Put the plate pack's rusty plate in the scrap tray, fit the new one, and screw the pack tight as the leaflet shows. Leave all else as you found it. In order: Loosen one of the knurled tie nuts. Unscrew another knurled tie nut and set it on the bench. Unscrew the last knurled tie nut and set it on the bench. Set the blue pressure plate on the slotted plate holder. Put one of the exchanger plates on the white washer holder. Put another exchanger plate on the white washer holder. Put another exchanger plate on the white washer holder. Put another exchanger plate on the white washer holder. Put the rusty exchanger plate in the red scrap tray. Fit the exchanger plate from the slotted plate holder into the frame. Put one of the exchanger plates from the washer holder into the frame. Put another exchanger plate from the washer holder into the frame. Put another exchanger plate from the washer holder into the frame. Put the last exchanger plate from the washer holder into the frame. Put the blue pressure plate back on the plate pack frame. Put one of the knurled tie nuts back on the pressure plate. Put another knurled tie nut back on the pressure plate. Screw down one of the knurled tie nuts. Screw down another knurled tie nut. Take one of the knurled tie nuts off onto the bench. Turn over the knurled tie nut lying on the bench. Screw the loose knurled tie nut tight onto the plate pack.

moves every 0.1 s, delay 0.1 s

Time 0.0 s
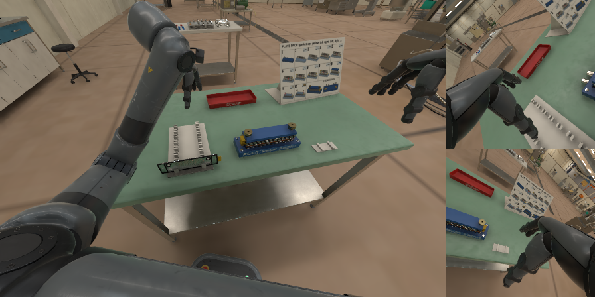C548 R599546328500600499516501599096t517487622i529606624m506607625r482607621e615514220 L472562369500600501484501401096t517513622i529394623m506393625r482393621e423583308

hold
R500497500 L500497500
R500490500e500491500 L500490500e500491500
R500482500e500482500 L500482500e500482500
R499476499e501479501 L500476499e500477501
R499475499e502482502 L500475499e501477502
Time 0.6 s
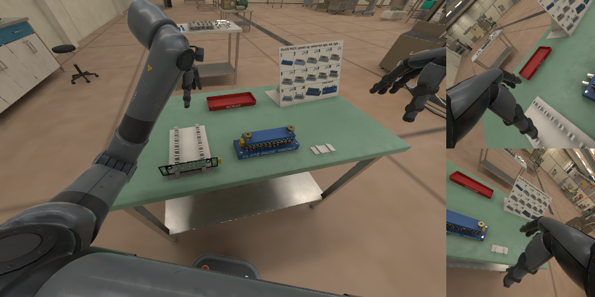C548 R599545328500600499516501599096t517487622i529606624m506607625r482607621e616514220 L472561369500600501484501401096t517513622i529394623m506393625r482393621e423583309

R500477500e501481501 L500477500e501478501
R501482501e499478499 L500482500e500481499
R500489500e498479498 L500489500e498487497
Re499489498
hold
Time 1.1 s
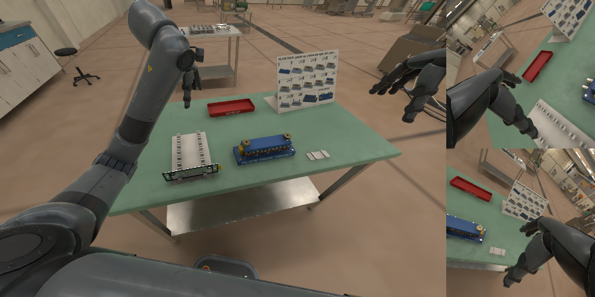C548 R599546328500600499516501599096t517487622i529606623m506607625r482607621e615514220 L472562369500600501484501401096t517513622i529394623m506393625r482393621e423584308

hold
hold
hold
B500500498
B500500493
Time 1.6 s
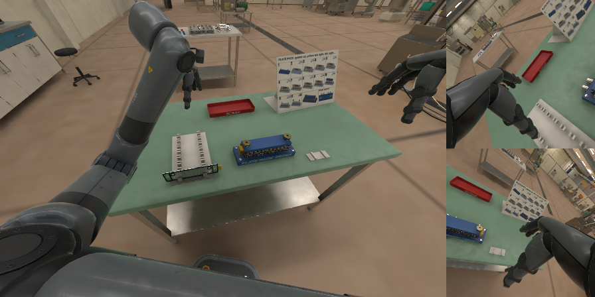C548 R599546328500600499516501599096t517487622i529606623m506607625r482607621e615514220 L472562369500600501484501401096t517513622i529394623m506393625r482393621e423583308

B500500485
B500500476
R502500499 L502500500 B500500468
B500500461
B500500454
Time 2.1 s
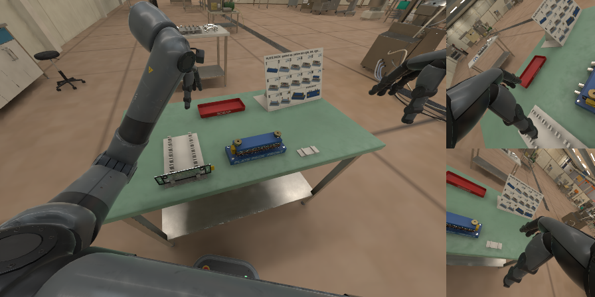C548 R599546328500600499516501599096t517487622i529606623m506607625r482607621e615513219 L472562369500600501484501401096t517513622i529394623m506393625r482393621e423583308

B500500448
B500500443
R501500499 B500500437
B500500432
L501499499 B500500427
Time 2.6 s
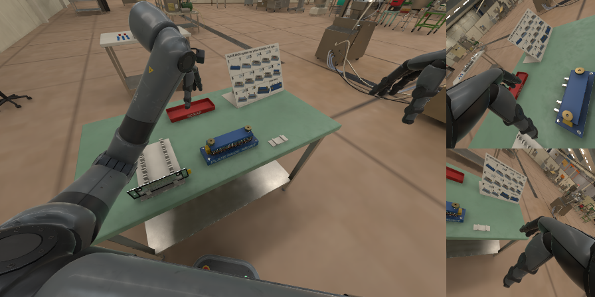C548 R599546328500600499516501599096t517487622i529606623m506607625r482607621e615513219 L472562369500600501484501401096t517513622i529394623m506393625r482393621e423583308

B500500423
L501500500 B500500420
B500500418
B500500416
R500499499 B500500415
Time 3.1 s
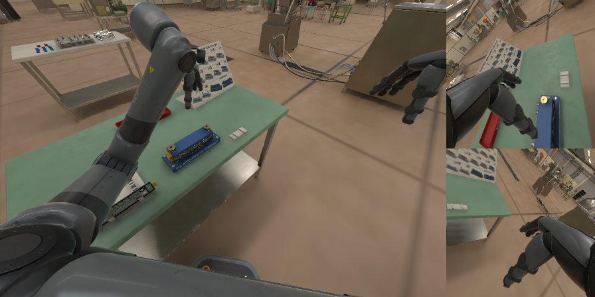C548 R599547328500600499516501599096t517487622i529606623m506607625r482607621e615513219 L473562369500600501484501401096t517513622i529394623m506393625r482393621e423583308

B500500415
B500500416
B500500417
B500500420
B500500423
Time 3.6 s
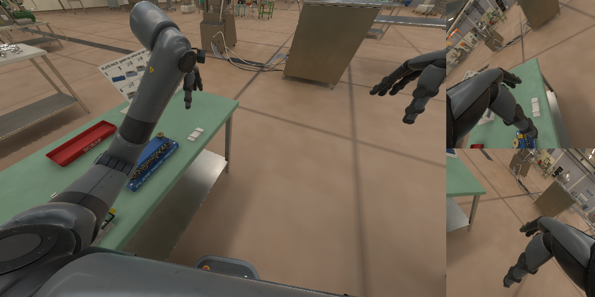C548 R599546328500600499516501599096t517487622i529606623m506607625r482607621e615513219 L472562369500600501484501401096t517513622i529394623m506393625r482393621e423583309

B500500426
B500500430
B500500435
R499500500 B500500442
B500500448
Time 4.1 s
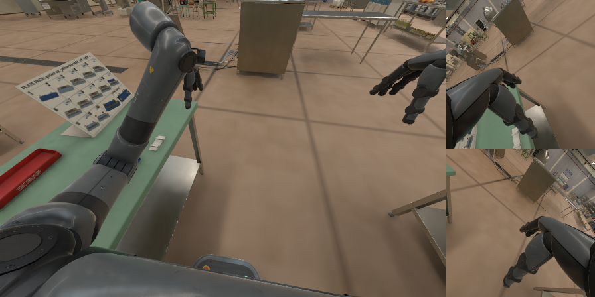C548 R599546328500600499516501599096t517487622i529606623m506607625r482607621e615513219 L472562369500600501484501401096t517513622i529394623m506393625r482393621e423583309

L498500500 B500500454
B500500461
R499500501 B500500468
L499500499 B500500476
B500500483
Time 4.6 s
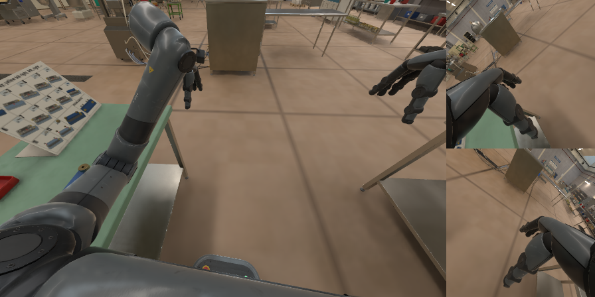C548 R599547328500600499516501599096t517487622i529606623m506607625r482607621e615514220 L472562369500600501484501401096t517513622i529394623m506393625r482393621e423583309

R498499500 L498500500 B500500492
R498499500 B503500498
B512500501
B524500501
B536500501
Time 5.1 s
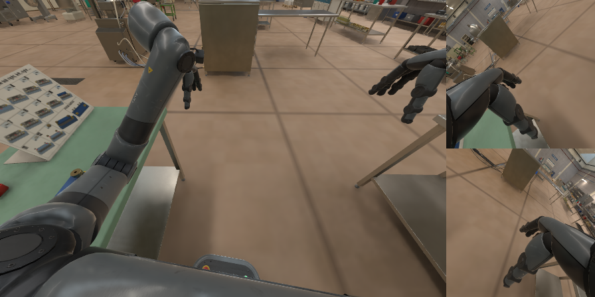C547 R599546329500600500516500599096t517487622i529606623m506607625r482607621e616514221 L472561369500600501484501401096t517513622i529394623m506393625r482393621e423584310

B547500501
B555500501
B561500500
B564500500
B564500501
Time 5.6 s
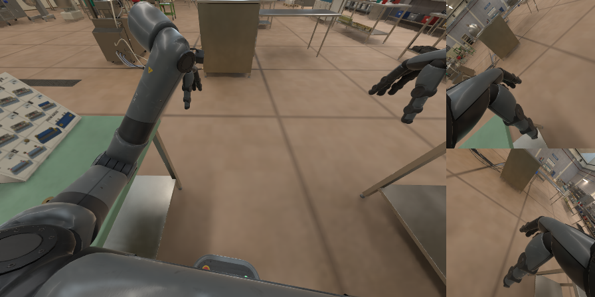C548 R599546328500600499516501599096t517487622i529606623m506607625r482607621e615514220 L472562369500600501484501401096t517513622i529394623m506393625r482393621e423584309

B561500501
B555500501
B548500500
B538500500
B527500500
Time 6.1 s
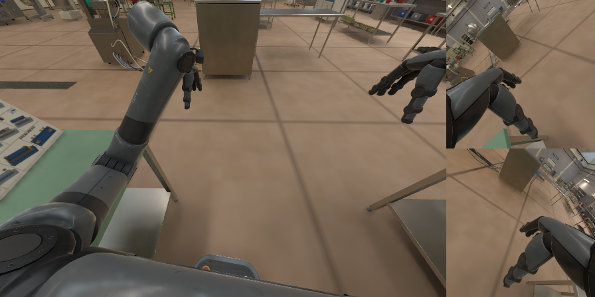C548 R599547328500600499516501599096t517487622i529606623m506607625r482607621e615514219 L472562369500600500484500401096t517513622i529394623m506393625r482393621e423583307

B514500500
B504500502
B499500506
B499500513
B499500521
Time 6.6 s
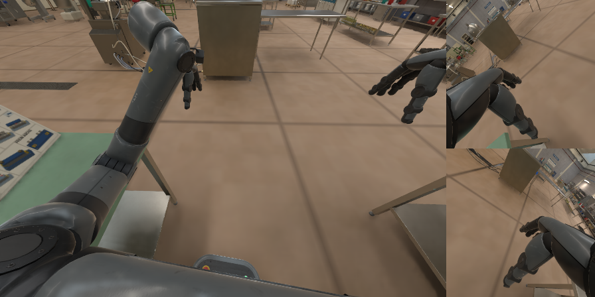C547 R599546328500600499516501599096t517487622i529606623m506607625r482607621e615514221 L472562369500600501484501401096t517513622i529394623m506393625r482393621e423584309

R499501504 B500500527
B500500533
L498500500 B500500538
B500500544
B500500549
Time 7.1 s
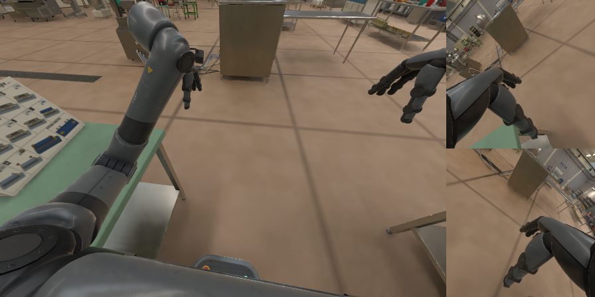C548 R599546329500600499516501599096t517487622i529606623m506607625r482607621e616515220 L471562369500600501484501401096t517513622i529394623m506393625r482393621e422584308

B500500555
R499500501 B500500560
L499500500 B500500564
B500500568
B500500572
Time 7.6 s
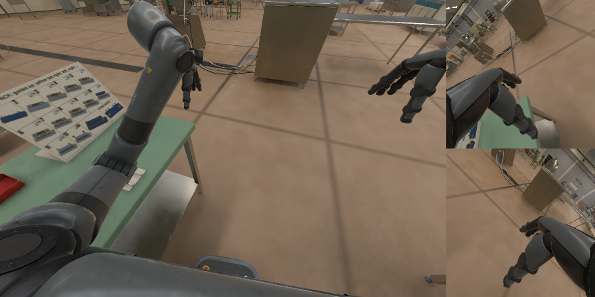C548 R599546329500600499516501599096t517487622i529606623m506607625r482607621e616515220 L471562369500600501484501401096t517513622i529394623m506393625r482393621e422584308

R499500500 B500500576
B500500579
B500500581
R499499500 B500500583
L499499499 B500500585
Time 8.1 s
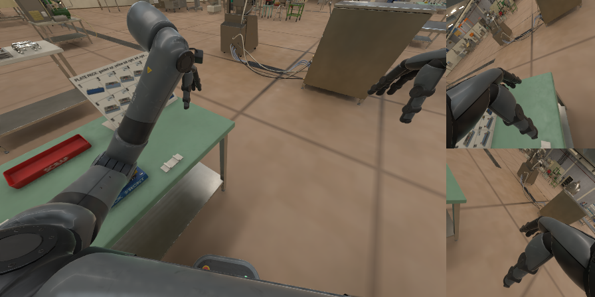C548 R599546329500600499516501599096t517487622i529606623m506607625r482607621e616515221 L471562369500600501484501401096t517513622i529394623m506393625r482393621e422584308

B500500586
B500500587
B500500587
B500500586
B500500585
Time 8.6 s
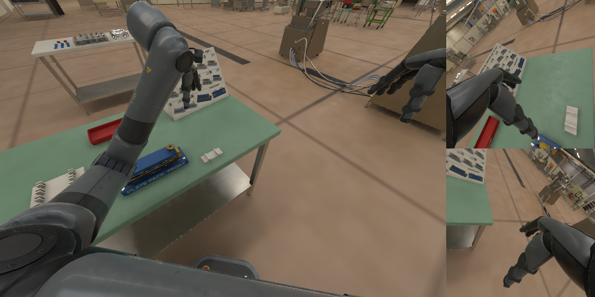C548 R599546329500600499516501599096t517487622i529606623m506607625r482607621e616515221 L471562369500600501484501401096t517513622i529394623m506393625r482393621e422584308

B500500584
B500500582
B500500579
B500500576
B500500573
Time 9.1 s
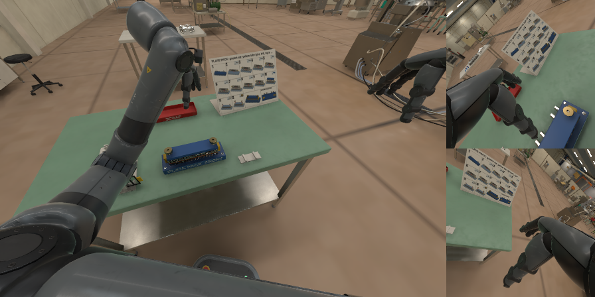C548 R599546329500600499516501599096t517487622i529606623m506607625r482607621e616515221 L471562369500600501484501401096t517513622i529394623m506393625r482393621e423584308

B500500569
B500500565
R500500499 B500500561
L501500500 B500500556
B500500550
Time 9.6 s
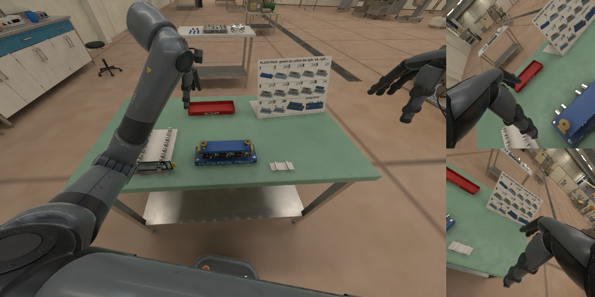C548 R599547329500600499516501599096t517487622i529606623m506607625r482607621e616515221 L471562369500600501484501401096t517513622i529394623m506393625r482393621e423584308

B500500544
B500500539
R501500499 B500500533
L501500499 B500500527
B500500520
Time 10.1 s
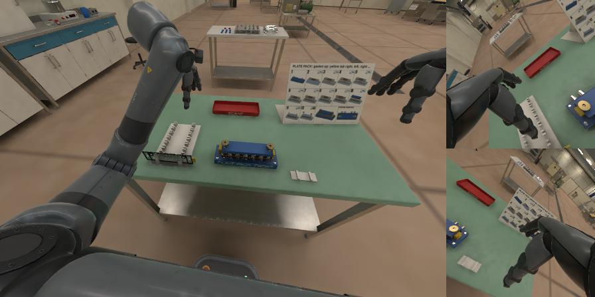C548 R599546329500600499516501599096t517487622i529606623m506607625r482607621e616514220 L472562369500600501484501401096t517513622i529394623m506393625r482393621e423584308

B500500514
R502500499 L501500500 B500500508
hold
L501499500
hold
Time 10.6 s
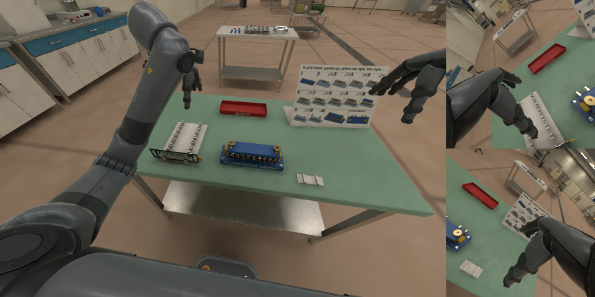C548 R599546328500600499516501599096t517487622i529606623m506607625r482607621e615514220 L472562369500600501484501401096t517513622i529394623m506393625r482393621e423583308

hold
hold
R491508503500502500500r500496500 L505504498500504500500t500499500r500503500e495500498
R484516506500504500500t500510503i500495502m500497501e520540523 L510508496500508500500t500491503i500505502m500503501e490500496
R482519508500506500500t500502501i500498501m500498500r500499500e523552531 L512511496500509500500t500499501i500502501m500502500r500502500e488499496
R480520510501507500500t500505501i500496501m500496500r500496500e514541530 L515512496500510500500t500491502i500503501r500504500e487498496
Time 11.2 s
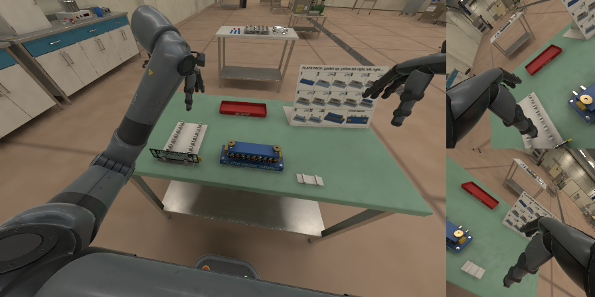C548 R595551330500600499520501598096t517492623i529604624m506605625r482603621e622527228 L475564368500600501477501403096t517508623i529396624m506394625r482396621e420583308

R471527511501508499500i500496500m500496499 L518515494500513499500t500499500m500499499r500501500e484498494
R464532512500509499500t500504501i500496500m500496500r500495500 L521518491500516499500t500496500i500504500m500504500r500505500e489501494
R461534514501509500500t500503500i500499499m500495500r500495500 L521519491500517499500t500499500i500504500m500505500r500505500
R462535515501509500500t500506500i500498498m500495500r500495500 L523520492500518499500i500502499m500505500
R463536515501510500500t500507500i500498498m500495500r500495500 L524520492500518499500i500499498m500505500r500505500
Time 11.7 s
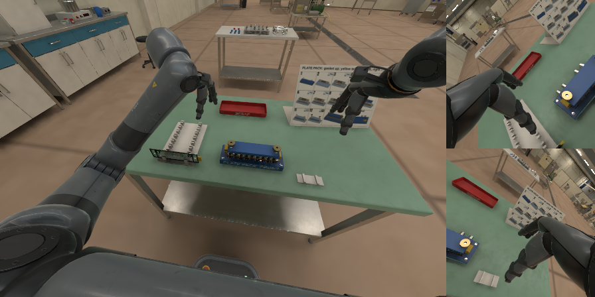C548 R578567337500600500536500593085t517495624i528594627m506599625r483597621e623542248 L485573364501600501451501413087t517505624i528405627m506399625r483402621e416585305

R463535514501510500500t500502500i500496498m500495500r500495500 L524519492500517499500t500496500i500501498m500505500r500505500
R463535513501510500500t500491498i500500499m500495500r500495500 L523519491500517499500t500499500i500505498m500505500r500505500
R464535513501510499500i500497500m500492500r500495500 L524520491500518500500t500506498i499507499m500505500r500505500
R467536513501510499500i500496500m500495500r500495500 L525520491500518500500i500504500m500505500r500505500
R472536511500509500500m500495500r500495500 L524520492501517499500i500505500m500505500r500505500
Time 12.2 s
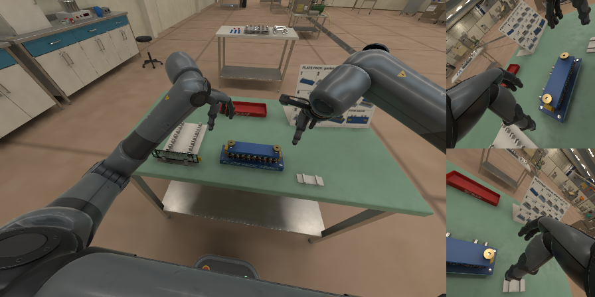C548 R559586345501600501553498585081t517493623i528590625m506590625r484589621e613554270 L499584359501600501425501434080t517505624i527411625m506407624r483409621e419589303

R483534506i500496500m500495500r500495500e487521514 L522522492500516499500t500502500i500504500m500505500r500505500
R493528502i500496500m500495500 L518523493500514499500i500505500m500505500r500505500
R498516499501500500500t500502501i500501500m500499500 L510525495m500505500
Rt500519503i500493500m500497500 L504523498500502500500m500505500
R500500500t500506501i500498500m500499500 L501513499t500486503i500505500m500502500
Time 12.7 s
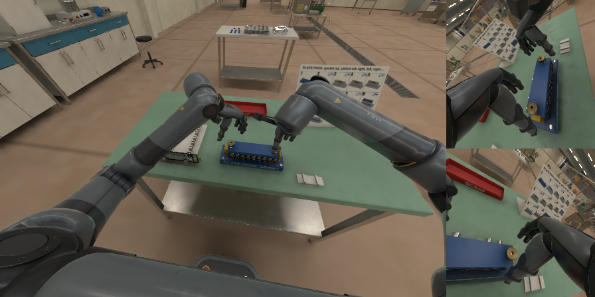C548 R552600347501600502558498581076t517493623i527586625m506584625r484584621e609561274 L507597356502600501412502452077t517509623i527416625m506414624r484416621e420593300

Rt500507499 L500504500t500498501i500501500
Rt500503498 Lt500495500m500501500
Rt500507499 L499500500t500494499i500498500
Rt500507501i500495500m500497500 L499499500t500492499
R499499500t501525498i499485498m500492499 Lt500492499
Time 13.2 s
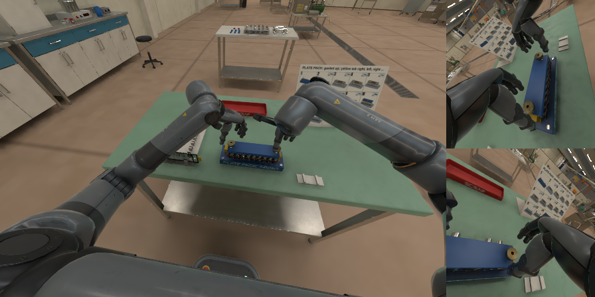C548 R552600347501600502558498581060t517507624i527583625m506583625r484584621e609561274 L507599356502600501412502452065t517498624i527418625m506417625r484416621e420593300

Rt500502500i500501500m500501500 Lt500495500i500502500m500501500
Rt500497499 Lt501480499i499512499m500507499
Rt499490500 Lt500499500i500499500m500501500
Lt500501499m500498500
R502505498 L500505500i501493500
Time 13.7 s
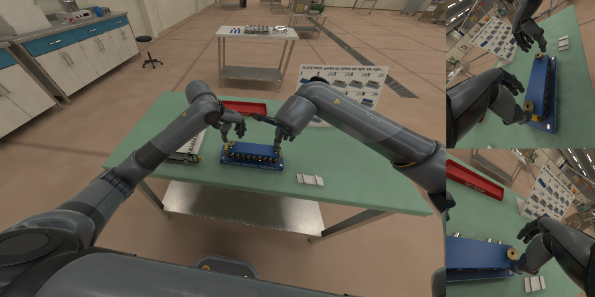C548 R552600347501600502558498581055t517511624i527582625m506583625r484584621e609561274 L507599356502600501412502452049t517486624i526421625m506420624r484416621e420593300

R507515496 L500517502
R509520496t500504500i500496500m500496500r500496500 L500523503500499500500t500499500i500501500m500500501r500504500
R506517498t500510500m500498500 L501519501t500490500i500506500m500503500
R502511499t500503500i500499500r500499500 L501511500t500497500i500502500m500502500r500501500
Rt500506500i500496500m500498500r500498500 L499505500t500493500i500504500m500503500r500502500
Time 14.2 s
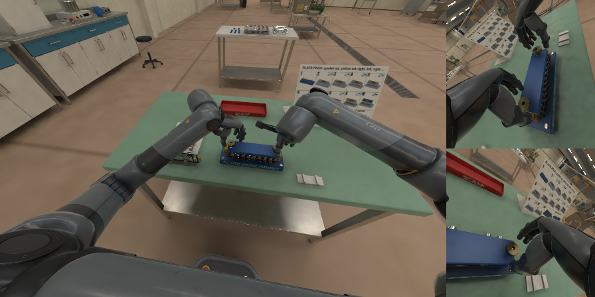C548 R555607346501600502558498581047t517516624i527580625m506581625r484580621e611563271 L508607357502600501413502451049t517485623i527420625m506419625r484420621e419596297

R499501500t500498500i500499500r500499500 Lt500501500i500501500m500502500r500501500
Rt500498500
Rt500503500i500496500m500496500r500496500 Lt500498500i500504500m500504500r500504500
Rt500510500i499490500m500491500r501490500 Lt500491500i499510500m500510500r501510500
Rt500511500i499487500m500488500r501488500 Lt500489500i499512500m500512500r501512500
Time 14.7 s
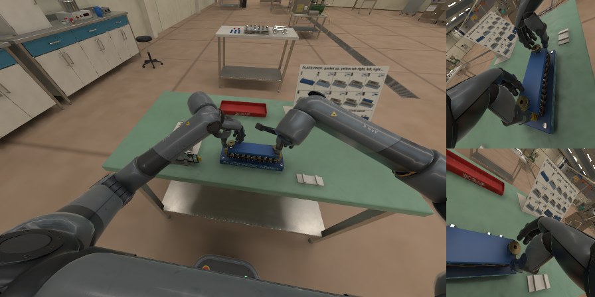C548 R555608346501600502558498581042t517518624i526576625m506577625r485577621e611563271 L507608357502600501413502451043t517483623i526424625m506423625r485423621e419596297

Rt500511500i499487500m500488500r501488500 Lt500490500i499512500m500512500r501512500
Rt500510500i499493500m500489500r501490500 L501500500t500499500i500504500m500503500r501506500
Rt500498500i500499499m500495500r500494500 Lt501486497i500505498m500501499
Rt501506498i499491498m500499499r501494500 Lt503470490i499513495m500504497
Rt503522492i498482494m500496497r500495500 Lt505457481i498520491m500509495
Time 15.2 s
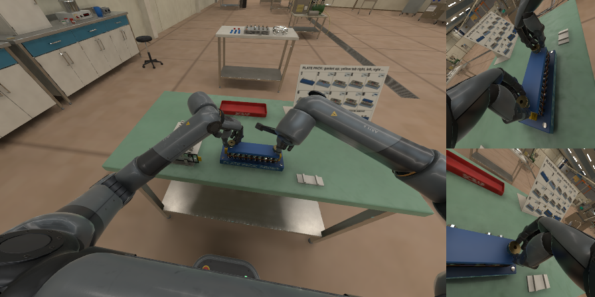C548 R555608346501600502558498581021t516527624i525568626m506562625r486562621e611563271 L507608357501600501413502451026t517477624i525436624m506434624r486435621e419596297

Rt505536485i498474491m500492496
Rt507541479i497470487m500490495 Lt507457480i498524490m500510497r500503500
Rt509536481i497469486m500494497 Li498525490r500505500
Rt511531485i497468486m500496499r500498500
Rt512525489i498472489m500499501
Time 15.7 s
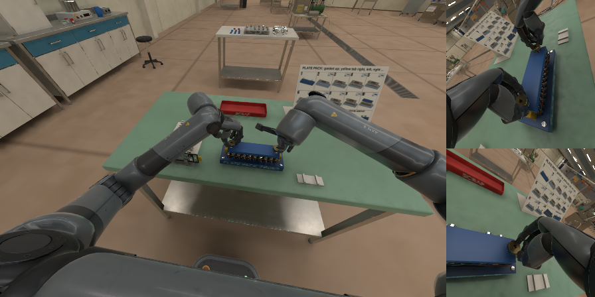C548 R555608346502600502558497581005t511539620i525567626m506553619r487557621e612563271 L507608357501600501413502451021t515474623i525436624m506437623r486439621e419596297

R500500501t512521492i498474491m500501502
Rt511516494i498477492m500503501
Rt510510498i498481495m500504502
Rt510504500i499485496m500505502
Rt509503500i499486496m500505502
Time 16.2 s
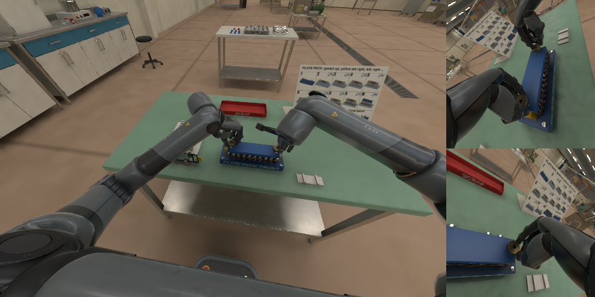C548 R555608346502600502558497581010t513534622i525566626m506556622r487555621e612563271 L507608357501600501413502451021t515475623i525437624m506437623r486440621e419596297

Rt507502500i499488497
R498501501i499489497 L502500501
Rt507505499i499487496
Rt507510497i499485495m500499500
R497501501t507513497i498484495
Rt507514495i498483494m500498499
Rt507515495 Lt509457480m500510496
hold
Ri498482494m500499500
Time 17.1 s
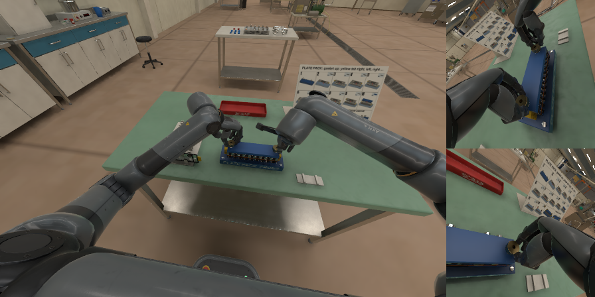C548 R555608346502600502558497581012t515532623i525565626m506558623r487555621e611563271 L507608357501600501413502451021t516475623i525437624m506438623r486440621e419596297

Rt508516495i498481494
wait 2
Rt508514496i498483494
hold
Rt508512497i498484495m500501500
hold
Rt508511497
hold
Rt505506498i499491497
Rt500501500i500499500
Rt500499500i500501500m500501500r500501500
Rt501498500i500501500m500502500r500502500
R499501501t501498500i500501499m500503500r500503500
Rt501498500i500501499m500503500r500504500
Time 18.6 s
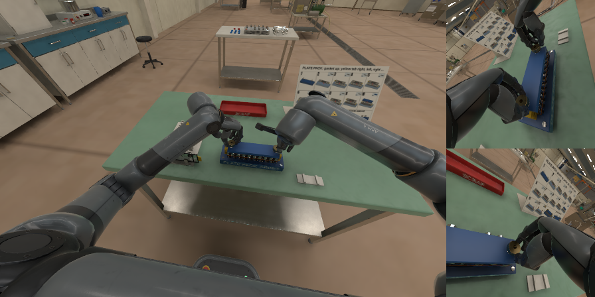C548 R555608346502600502558498581018t514530623i525568626m506560623r487557621e611563271 L507608357502600501413502451021t516475623i525436624m506438623r486440621e419596297

Rt502492500i501507499m500509501r499510500
Rt503485501i501512499m500514502r499514500
R501500500t503483500i501512499m500516501r498517500
R501500500t501490501i501506500m500512501r499512500 Lt510457479
Rt500497500r499509500
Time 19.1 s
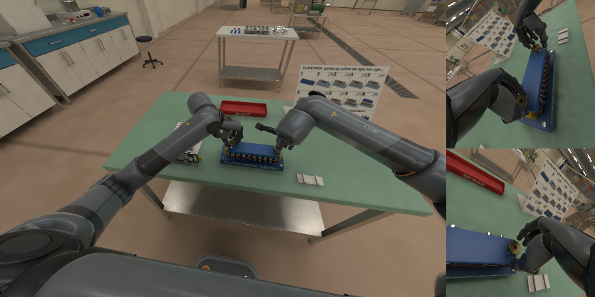C548 R555608346502600502558498581050t517513623i527580625m506578624r485576621e612563271 L507608357502600501413502451021t516475623i525436624m506438623r486440621e419596297

Rr500504500
hold
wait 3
R501501500 Lt507457480m500510495
R501502500
R501503500t500506500i500495500m500495500r500495500
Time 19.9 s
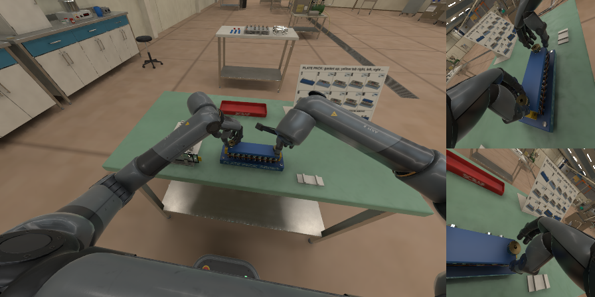C548 R555608346502600502558498581050t517513623i527580625m506580625r484580621e612563271 L507608357502600501413502451021t517474623i525436624m506438623r486440621e419596297

Rt500511500i499489500m500489500r501489500
Rt500512500i499488500m500488500r501488500
Rt500511500i499487500m500487500r501487500
Rt500510500i499493500m500492500r501494500
Rt500508500i500498499m500494499r501494500
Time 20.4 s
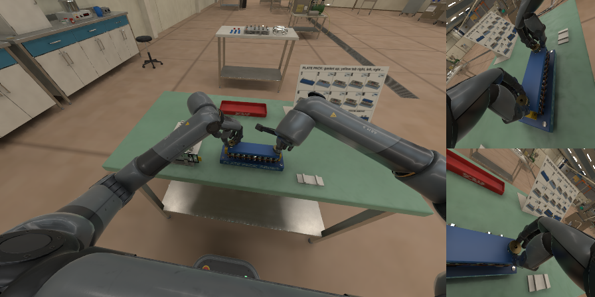C548 R555609346502600502558498581021t516527624i525567626m506564625r486564621e612563271 L507608357502600501413502451021t517475623i525436624m506438623r486440621e419596297

Rt501503499i499493498m500498499r501494500
R500501501t503519493i499483495m500495498
Rt505533484i498474490m500491495
Rt506539480i498472488m500490495
Rt508538481i497470488m500492497r500498499
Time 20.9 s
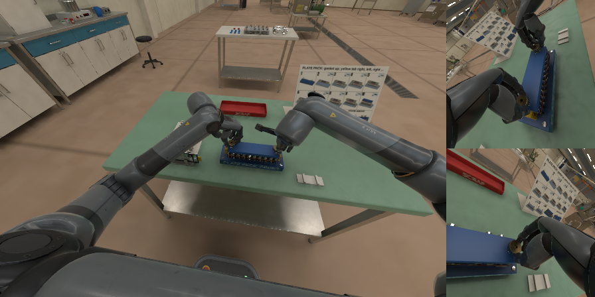C548 R555609346502600502558498581009t513535621i525566625m506554620r486558621e611563271 L507608357501600501413502451021t517475623i525436624m506438623r486440621e419596297

Rt510534483i497469487r500497500
Rt511530485r500497500
Rt511526489i498473490m500500501
Rt510520493i498477493m500502502
Rt510513496i498481494m500504502
Rt509508498i499484495m500505502
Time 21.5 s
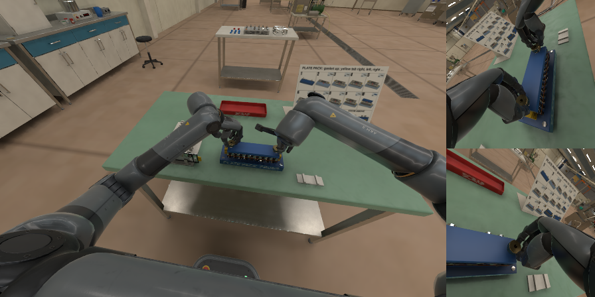C548 R555609346502600502558497581007t512535622i525566626m506551621r487555621e612563271 L507608357501600501413502451021t517474623i525436624m506438623r486440621e419596297

Rt509505499i499487496m500505502
Rt508503500i499489497m500504502
hold
Rt507509498i499487496
Rt507513496i499485495m500499499
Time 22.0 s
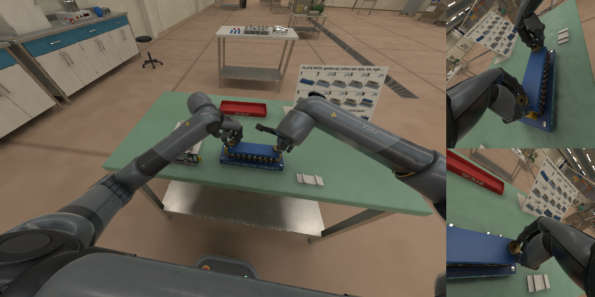C548 R555609346502600502558497581012t515532623i525565626m506555623r487555621e611563271 L507608357501600501413502451021t517475623i525436624m506438623r486440621e419596297

Rt507515496i498484495m500498499
Rt508516495i498483495m500498499
Rt508518494i498482494m500498499
hold
Rt508516495
Ri498483494
Rt508515496i498484495
Rt508513496m500501501
Ri498485495
Rt508512497
hold
Rt508511497
Ri498486496m500501500
hold
R498501500t505506499i499492498
Rt500501500i500499500m500499500
Rt500499500i500501500m500501500r500501500 Lt506458480i498525489
Rt500498500r500502500
Rt501497500i500501499m500503500r500503500
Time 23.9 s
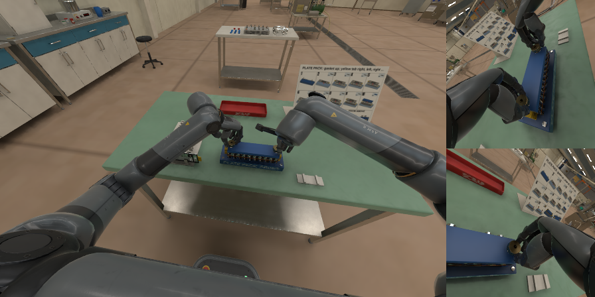C548 R555609346502600502558497581016t514530623i525567626m506557623r487556621e612563271 L507608357502600501413502451021t517474623i525436624m506438623r486440621e419596297

Rt501497500i500501499m500503500r500504500
Rt502492500i501506499m500511501r499510500
Rt501488500i501511498m500517501r499514500
Rt501487500i501513499m500518501r498517500
Ri501507500r499514500
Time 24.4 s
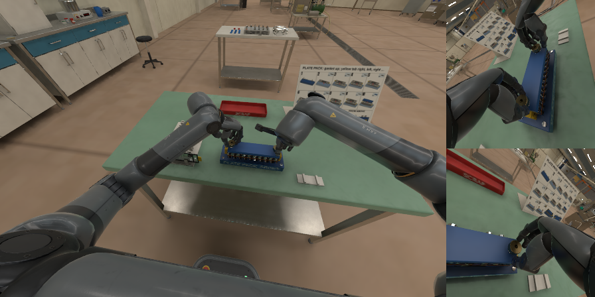C548 R555609346502600502558498581042t516518623i526578624m506574624r485571621e612563271 L507608357502600501413502451021t517474623i525436624m506438623r486440621e419596297

hold
Rm500502500
Ri500499500
Rr500501500
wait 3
R501502500
R501503500t501506500i500495500m500495500r500495500
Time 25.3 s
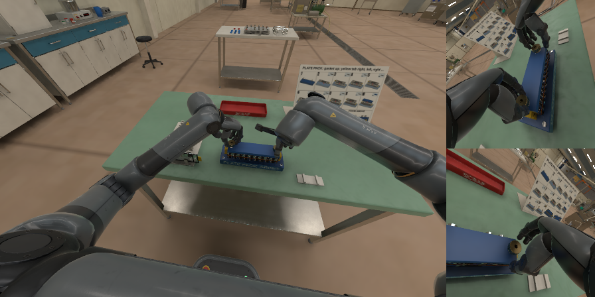C548 R555609346502600502558498581050t516513623i527580625m506580624r484580621e612563271 L507608357502600501413502451021t517474623i525436624m506438623r486440621e419596297

Rt501511500i499490500m500490500r501489500
R501501501t501512500i499488500m500488500r501488500
Rt500510500i499488500m500488500r501488500
Rt500509500i499489500m500489500
Rt500508500i500499500m500495500r501494500
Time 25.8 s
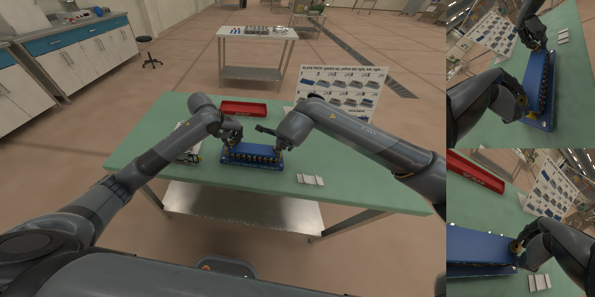C548 R555609346502600502558498581024t517526623i525567625m506565624r486566621e612563271 L507608357502600501413502451021t517474623i525436624m506438623r486440621e419596297

Rt500498500i500497499m500501500r500495500
Rt502512496i499489496m500498498r500495500
Rt504528489i498478493m500493497
Rt506540481i498472489m500488495
Rt506537482
